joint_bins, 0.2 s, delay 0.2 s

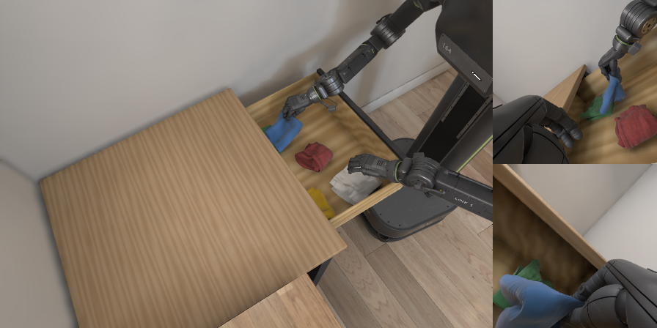R joints -5 28 -18 100 -23 -33 54, 515 -255 756, 46 -4 -89, 88 -8 46, 0, tips 12 34 106, 19 44 106, 3 42 106, -11 38 102, -23 40 92. L joints 29 53 -61 119 46 -29 6, 434 77 852, 20 -29 -94, -54 77 -35, 30, tips 13 -18 105, 17 -61 105, 3 -61 105, -11 -61 102, -23 -63 92. Torso joints 734. Base. Camera 873 429 1802, -11 -48 -87, -92 38 -9

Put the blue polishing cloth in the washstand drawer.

127 135 123 131 144 118 123 0 128 128 128 128 128 128 128 128 128 128 128 128 128 128 128 128 128 128 128 128 128 128 96 128 128 128 128 128 128 128 128 128 128 128 128 128 128 128 128 128 128 128
